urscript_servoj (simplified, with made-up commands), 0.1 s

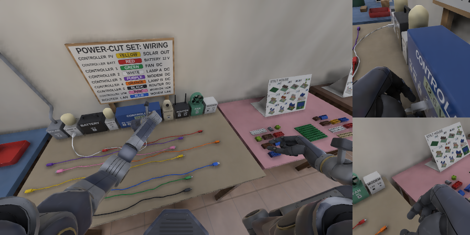R joints 65 20 4 124 56 -109 23, 359 -382 262, 45 56 -69, 78 -63 -1, 9, tips 15 29 124, 15 64 126, 6 43 74, -10 40 66, -22 39 59. L joints 4 45 -35 46 -25 -86 141, 659 265 44, 56 15 -82, 25 -97 0, 10, tips 16 -29 125, 16 -63 126, 7 -44 65, -10 -42 57, -22 -41 52. Torso joints 610. Base. Head 0 46. Camera 113 -1 673, 70 0 -72, 0 -100 0
right: servoj([1.1288, 0.3423, 0.0694, 2.1699, 0.9768, -1.9005, 0.4038])
right: rq_move(230)
right: set_thumb([0.015, 0.029, 0.124])
right: set_index([0.015, 0.064, 0.126])
right: set_middle([0.006, 0.043, 0.074])
right: set_ring([-0.010, 0.040, 0.066])
right: set_little([-0.022, 0.039, 0.059])
left: servoj([0.0675, 0.7914, -0.6100, 0.8010, -0.4412, -1.4954, 2.4623])
left: rq_move(229)
left: set_thumb([0.016, -0.029, 0.125])
left: set_index([0.016, -0.063, 0.126])
left: set_middle([0.007, -0.044, 0.065])
left: set_ring([-0.010, -0.042, 0.057])
left: set_little([-0.022, -0.041, 0.052])
set_torso([0.610])
set_base([0.000, 0.000, 0.0000])
set_head([-0.0006, 0.7989])

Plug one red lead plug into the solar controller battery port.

right: servoj([1.1294, 0.3424, 0.0699, 2.1699, 0.9777, -1.9010, 0.4034])
right: rq_move(231)
right: set_thumb([0.016, 0.029, 0.124])
right: set_index([0.015, 0.063, 0.126])
right: set_middle([0.006, 0.044, 0.074])
right: set_little([-0.021, 0.040, 0.059])
left: servoj([0.0707, 0.7768, -0.6092, 0.8873, -0.4471, -1.5622, 2.4328])
left: rq_move(230)
left: set_thumb([0.015, -0.029, 0.125])
left: set_index([0.015, -0.063, 0.126])
left: set_middle([0.007, -0.044, 0.071])
left: set_ring([-0.010, -0.041, 0.062])
left: set_little([-0.021, -0.040, 0.056])
set_base([0.000, 0.000, -0.0001])
